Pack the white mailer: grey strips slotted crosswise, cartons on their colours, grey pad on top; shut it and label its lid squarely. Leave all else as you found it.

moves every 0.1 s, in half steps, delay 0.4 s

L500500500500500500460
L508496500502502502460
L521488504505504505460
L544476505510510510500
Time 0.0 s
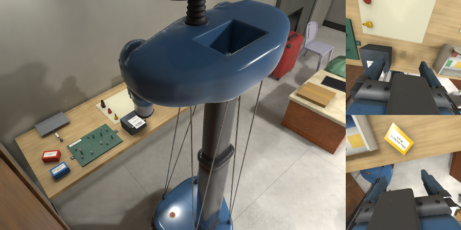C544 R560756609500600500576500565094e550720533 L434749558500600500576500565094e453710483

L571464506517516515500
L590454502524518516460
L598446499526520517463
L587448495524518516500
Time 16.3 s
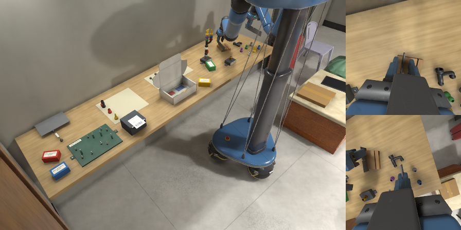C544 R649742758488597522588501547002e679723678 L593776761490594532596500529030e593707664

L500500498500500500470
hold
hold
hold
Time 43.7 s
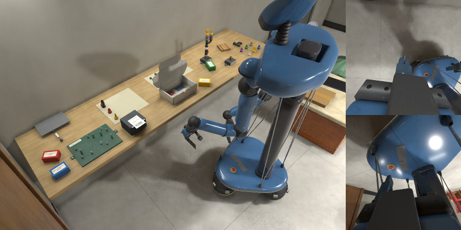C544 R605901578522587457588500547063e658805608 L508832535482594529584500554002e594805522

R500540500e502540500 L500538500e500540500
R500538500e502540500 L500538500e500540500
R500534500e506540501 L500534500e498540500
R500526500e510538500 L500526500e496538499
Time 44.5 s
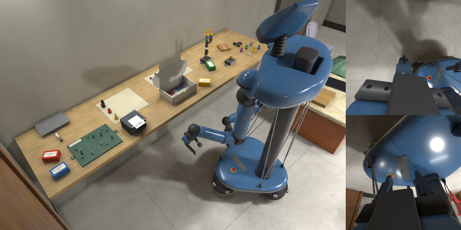C544 R605918578522587457588500547063e659823608 L508848535482594529584500554002e593823522

hold
hold
R501506496502502502494
R502514491
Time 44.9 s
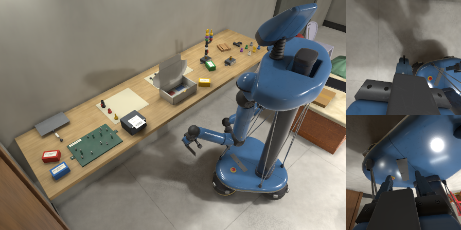C544 R606919578523587457588500547063e659825608 L508850535482594529584500554002e593825522

R505524487504502501500
R506534480507502503500
R508540478507502503500
R508542480507502503500
R507538484505502503500
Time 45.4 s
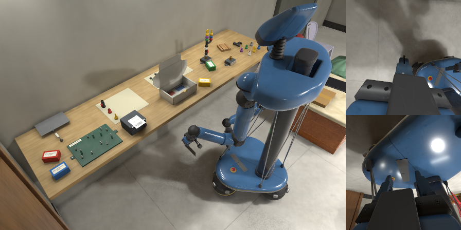C544 R606922577521588458589500546063e659825608 L508850535482594529584500554002e593825522

R504534489
R503528495
R502522498
R502516500
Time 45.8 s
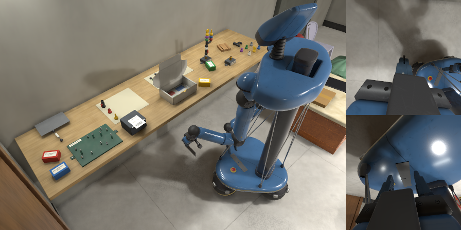C544 R608930572519591462589500545057e654824607 L508850535482594529584500554002e593825522

R500510500
R500504500
hold
hold
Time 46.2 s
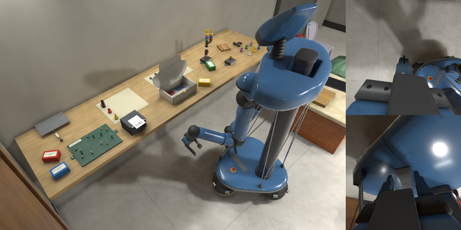C544 R608936571519591462590500544057e649824606 L508850535482594529584500554002e593825522

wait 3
R500502500 L500502500
R500504500 L500504500
Re502506502
hold
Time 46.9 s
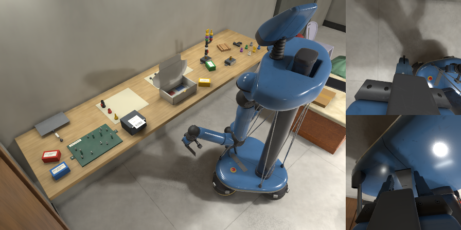C544 R608937571519591462590500544057e649824606 L508850535482594529584500554002e593825522

R500500500
L500500500
hold
hold
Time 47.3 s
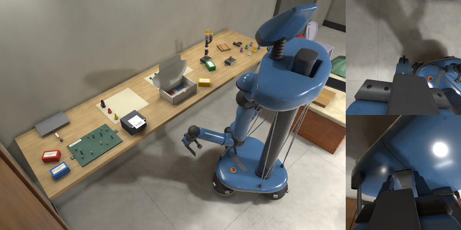C544 R608938571519591462590500544057e649825606 L508851535482594529584500554002e593825522

R500500500500500500497
hold
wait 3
R500500500500500500497
hold
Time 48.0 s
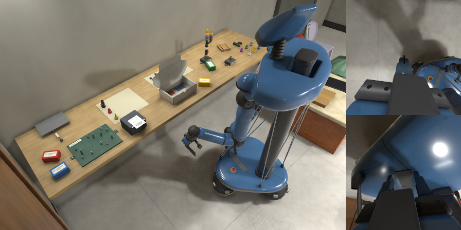C544 R608938571519591462590500544057e649825606 L508851535482594529584500554002e593825522

R500500500500500500497
hold
R500498500500500500497
hold
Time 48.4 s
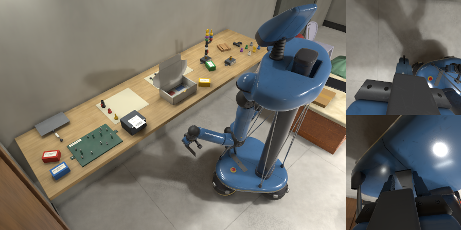C544 R608938571519591462590500544051e649825606 L508851535482594529584500554002e593825522

R502500500500500500497
hold
R500500500500500500497
hold
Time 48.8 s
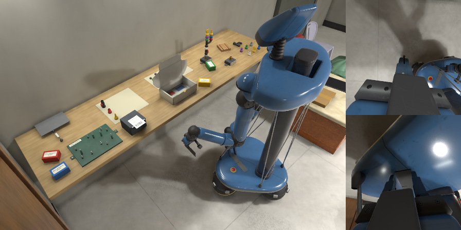C544 R608938571519591462590500544045e649825606 L508851535482594529584500554002e593825522

hold
R500500500
hold
hold
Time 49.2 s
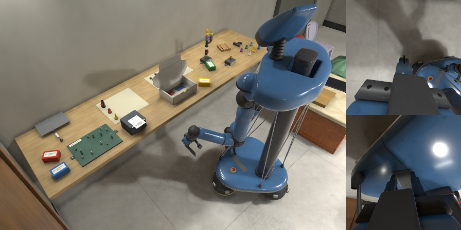C544 R608938571519591462590500544039e649825606 L508851535482594529584500554002e593825522

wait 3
R500494502500500500524 L504510511499494496500
R499484506 L507522525500488490500
R495472515 L513542546498480482500
R493462528502500502500 L521560565497472476500
R496460552505498503500 L532574577494464473500
R495464578507496503500 L541580583492460471500
